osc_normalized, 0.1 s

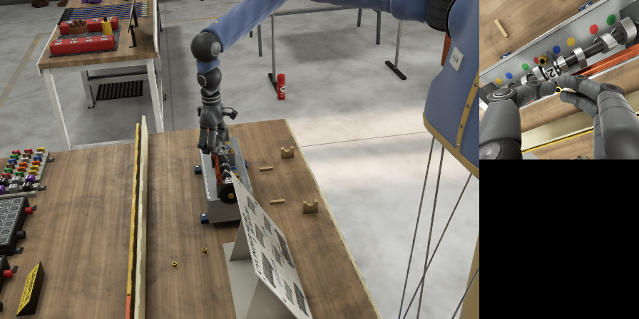R 741 -439 179, 0 -1 -100, 54 84 0, 2, tips 0 -16 160, 15 6 158, -15 12 160. Base. Camera 873 1090 1081, -12 -84 -52, -98 17 -5

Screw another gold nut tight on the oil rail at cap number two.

[0.002, 0.002, 0.000, 0.009, -0.009, -0.294, 1.00, 0.000, 0.000, 0.000, 0.000, 0.000, 0.000, 0.000, 0.000, 0.000, 0.000, 0.000, 0.000]
